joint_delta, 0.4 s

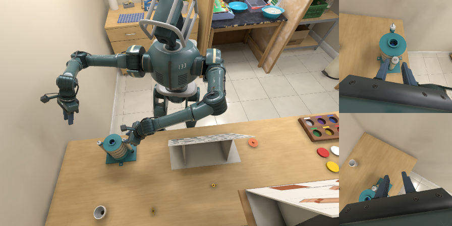R joints 126 85 -106 112 -106 91 56, 441 -478 324, 42 -28 -86, -54 -84 1, 34. L joints 104 2 -112 81 -51 31 -30, 454 -194 218, 1 -69 -72, -100 -1 1, 34. Torso joints 414. Base. Camera 775 129 983, -55 -13 -83, -16 99 -6

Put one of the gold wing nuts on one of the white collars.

L606635501624510548551500 B500500500
